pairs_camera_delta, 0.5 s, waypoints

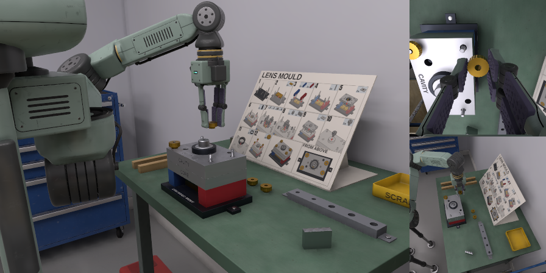R 18 -43 867, 3 97 24, 85 -15 50, 26. Base. Camera 1188, -4 -97 -24

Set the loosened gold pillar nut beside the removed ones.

position x=+56 y=+10 z=+12 rotation rx=+2.5 ry=+62.1 rz=+15.1 grip=-5 | base forward=+0 left=-1 turn_left=+0.0
